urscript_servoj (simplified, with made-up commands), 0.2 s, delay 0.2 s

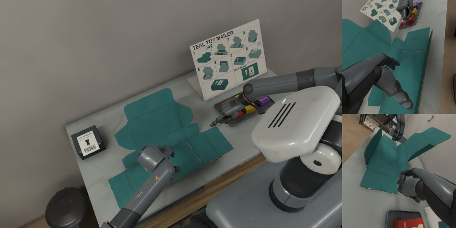R joints 45 81 -76 101 124 -28 -64, 494 -296 73, 3 5 -100, 45 89 6, 0, tips 34 82 88, 31 124 114, 6 40 64, -13 38 59. L joints 27 51 -60 123 34 -61 26, 446 68 113, -8 11 -99, -68 72 14, 96, tips 17 13 122, 29 -107 123, 6 -107 124, -18 -107 121. Torso joints 743. Base. Camera -2 252 1074, 54 -28 -79, -54 -84 -7
right: servoj([0.7820, 1.4086, -1.3323, 1.7657, 2.1586, -0.4876, -1.1216])
right: rq_move(255)
right: set_thumb([0.034, 0.082, 0.088])
right: set_index([0.031, 0.124, 0.114])
right: set_middle([0.006, 0.040, 0.064])
right: set_ring([-0.013, 0.038, 0.059])
left: servoj([0.4720, 0.8976, -1.0470, 2.1532, 0.5993, -1.0674, 0.4569])
left: rq_move(0)
left: set_thumb([0.017, 0.013, 0.122])
left: set_index([0.029, -0.107, 0.123])
left: set_middle([0.006, -0.107, 0.124])
left: set_ring([-0.018, -0.107, 0.121])
set_torso([0.743])
set_base([0.000, 0.000, 0.0000])

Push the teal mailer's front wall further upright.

right: servoj([0.7833, 1.4093, -1.3370, 1.7709, 2.1519, -0.4810, -1.1161])
right: set_index([0.031, 0.127, 0.111])
right: set_middle([0.006, 0.040, 0.065])
right: set_ring([-0.013, 0.037, 0.060])
left: servoj([0.4041, 0.7020, -1.0751, 2.1569, 0.3129, -1.4070, 0.9348])
